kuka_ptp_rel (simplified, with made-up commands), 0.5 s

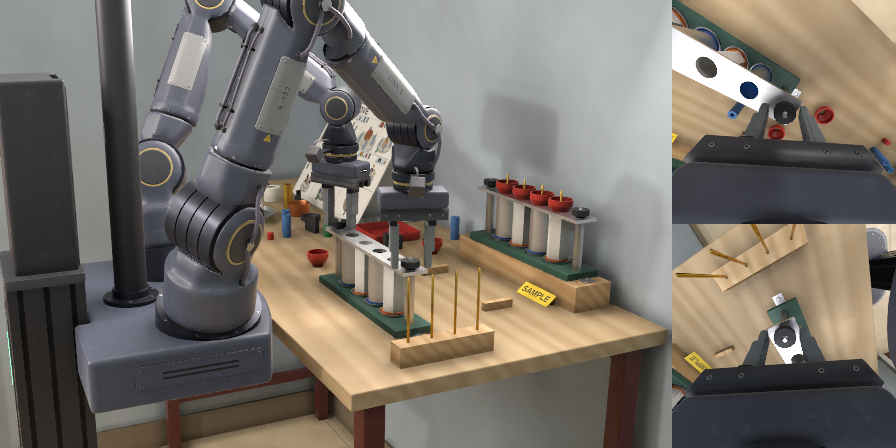R joints -29 24 -19 112 -16 50 131, 404 -155 127, 0 0 -100, -94 33 0, 44. L joints -14 25 5 112 -27 53 -116, 399 124 127, 0 0 -100, -45 89 0, 43. Torso joints 506. Base. Camera -245 -1334 549, 39 89 -26, 92 -40 0

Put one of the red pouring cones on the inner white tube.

R: PTP_REL {A1 -0.90, A2 -2.04, A3 0.03, A4 -1.07, A5 -0.01, A6 3.22, A7 0.03}
L: PTP_REL {A1 -0.26, A2 -1.78, A3 0.46, A4 -1.02, A5 1.06, A6 2.77, A7 -0.18}
